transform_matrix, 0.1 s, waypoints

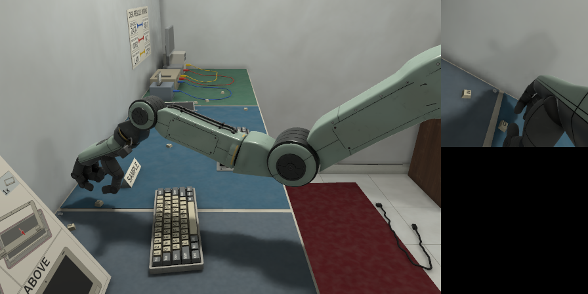R 823 -249 36, 10 -3 -99, 96 -25 10, 10, tips 22 36 129, 23 78 131, 8 52 89, -13 49 80. Base. Camera 548 537 505, -4 -91 -41, -100 5 0
matrix: 0.249 0.963 0.100 0.823 0.968 -0.247 -0.030 -0.249 -0.004 0.104 -0.995 0.036; gripper: 0.010; thumb: 0.022 0.036 0.129; index: 0.023 0.078 0.131; middle: 0.008 0.052 0.089; ring: -0.013 0.049 0.080
base: 0.000 0.000 0.000

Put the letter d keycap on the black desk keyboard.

matrix: 0.233 0.972 0.005 0.828 0.972 -0.233 0.000 -0.250 0.002 0.005 -1.000 0.016; gripper: 0.009; thumb: 0.022 0.035 0.129; middle: 0.008 0.052 0.090
